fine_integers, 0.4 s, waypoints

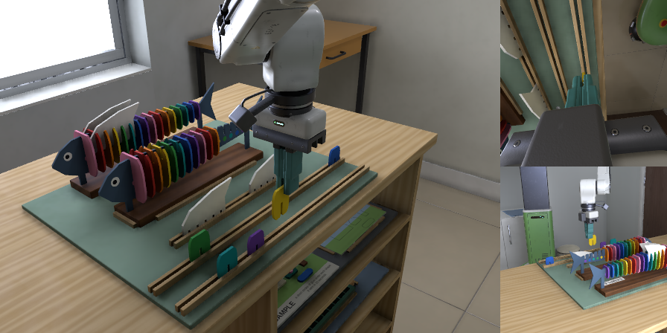R 548 272 895, 0 1 -100, -91 -41 0, 3. Camera 25 604 1259, 78 -40 -48, -47 -88 -2
54804,27220,89547,-26318,17077,44,288

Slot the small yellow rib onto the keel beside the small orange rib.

57944,27438,96665,-28453,13356,7,0
